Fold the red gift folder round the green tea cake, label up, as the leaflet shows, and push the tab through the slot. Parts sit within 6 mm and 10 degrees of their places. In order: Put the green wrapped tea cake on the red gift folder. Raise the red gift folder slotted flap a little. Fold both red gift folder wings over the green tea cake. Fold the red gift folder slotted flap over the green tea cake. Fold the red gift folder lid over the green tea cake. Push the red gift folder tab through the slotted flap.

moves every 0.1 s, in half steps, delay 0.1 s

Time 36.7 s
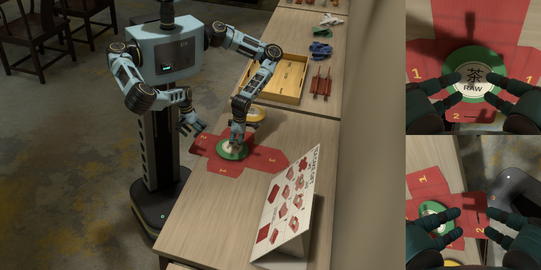C539 R497767579523596487415526545035t519474611i519526611m481526611r481474610e449680526 L548774577500600500473500404035t519526610i519474611m481474611r481526611e585693638

R500550514495476489500e511526510 L498518501500508500500
R497554507495480489500e504528507 L497518499500508500500
R497556502496484490500 L497516499
R497556502498488494500 L498516501
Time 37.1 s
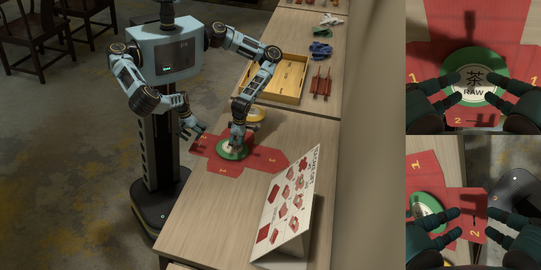C539 R498775582530595488412532534036t519474611i519526611m481526611r481474611e452684528 L548777577500600500469500405036t519526611i519474611m481474611r481526611e585694638

R497554502 L498516501
R498542501 L497514502
R498530501
R498516501 L498504501
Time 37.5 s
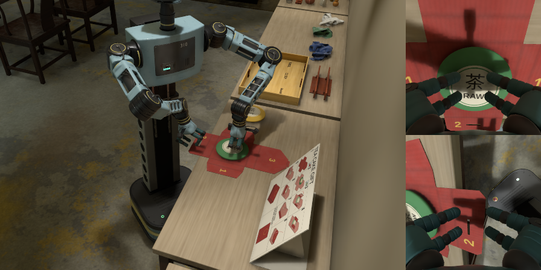C539 R498783582532594489411534530036t519474611i519526611m481526611r481474611e452690530 L548779577500600500468500405036t519526611i519474611m481474611r481526611e584695637

hold
L498500501
hold
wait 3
L496498498
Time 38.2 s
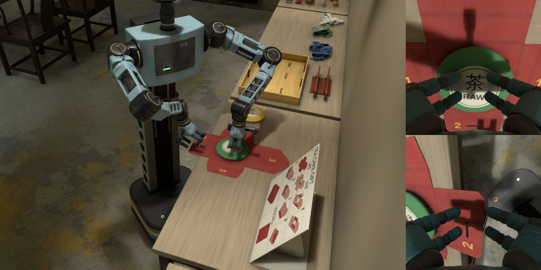C539 R498784582532594489411534530036t519474611i519526611m481526611r481474611e452691530 L548780577500600500468500405036t519526611i519474611m481474611r481526611e584696637

hold
hold
hold
hold
R500506496500502500500 L494510499500502500500
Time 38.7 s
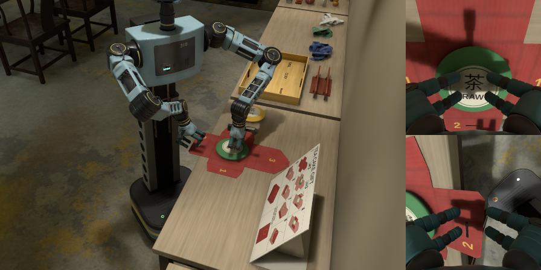C539 R498784582532594489411534530036t519474611i519526611m481526611r481474611e452691530 L548780576500600500468500405036t519526611i519474611m481474611r481526611e584696637

R500510493500504500500 L492520495e495504484
R503512493 L495526496
R504510495 L496520498
R508508497 L497514499
